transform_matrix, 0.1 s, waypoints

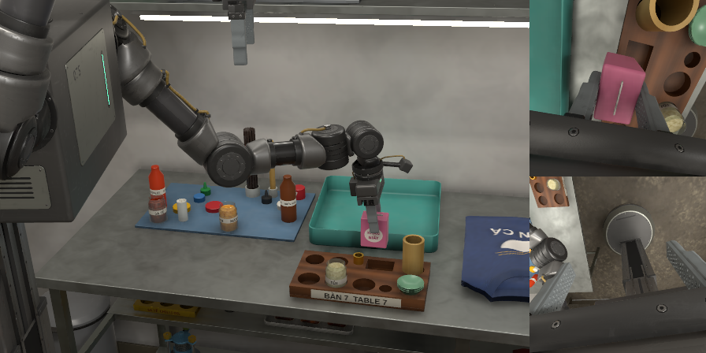R 385 33 656, 0 0 -100, 0 -100 0, 110. L 621 414 124, 13 -2 -99, -19 -98 0, 40. Base. Camera 531 -1203 1004, -9 90 -42, 100 8 -5
right matrix: 1.000 -0.001 0.000 0.385 -0.001 -1.000 -0.001 0.033 0.000 0.001 -1.000 0.656; gripper: 0.110
left matrix: 0.974 -0.185 0.134 0.621 -0.184 -0.983 -0.022 0.414 0.135 -0.003 -0.991 0.124; gripper: 0.040
base: 0.000 0.000 0.000

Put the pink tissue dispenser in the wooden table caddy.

right matrix: 1.000 -0.001 0.000 0.386 -0.001 -1.000 -0.001 0.032 0.000 0.001 -1.000 0.657
left matrix: 0.977 -0.174 0.124 0.630 -0.172 -0.985 -0.025 0.386 0.127 0.003 -0.992 0.110; gripper: 0.039
base: -0.001 0.000 0.000
